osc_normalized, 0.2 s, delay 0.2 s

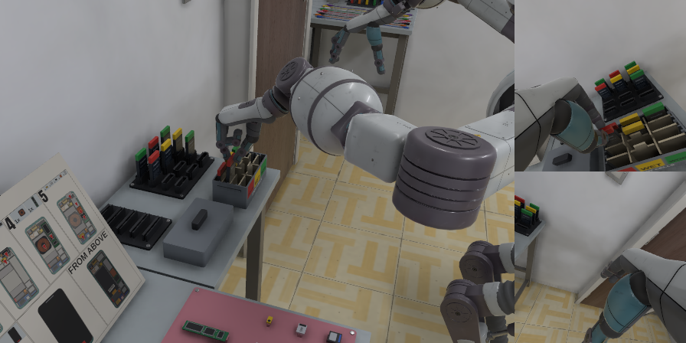R 601 -5 240, 0 0 -100, 100 0 0, 119, tips 21 -14 152, 30 130 154, 6 130 155. L 692 460 127, 14 5 -99, -90 -41 -15, 0, tips 22 -47 153, 24 -71 155, 9 -55 79. Base. Camera 84 1313 738, 45 -72 -53, -83 -55 4

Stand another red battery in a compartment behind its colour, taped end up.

[0.000, 0.000, 0.000, 0.000, 0.000, 0.000, -1.00, 0.000, 0.000, 0.000, 0.000, 0.000, 0.000, 0.000, 0.000, 0.000, 0.002, 0.003, -0.049, 0.000, 0.000, 0.000, 1.00, 0.000, 0.000, 0.000, 0.000, 0.000, 0.000, 0.000, 0.000, 0.000, 0.000, 0.000, 0.000]
